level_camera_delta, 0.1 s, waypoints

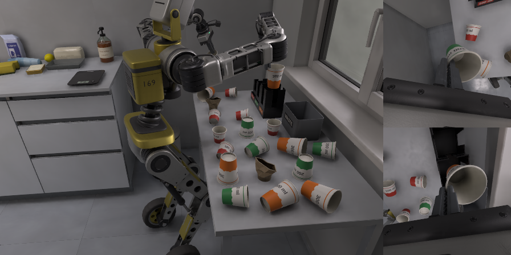R 334 437 1257, 13 99 2, 98 -13 12, 3. L 101 439 1554, 39 91 17, -30 30 -91, 4. Base. Camera 1431, -2 51 86, 100 4 0

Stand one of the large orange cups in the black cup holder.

R501540501500501501497 L500501500500500500496 B501500500
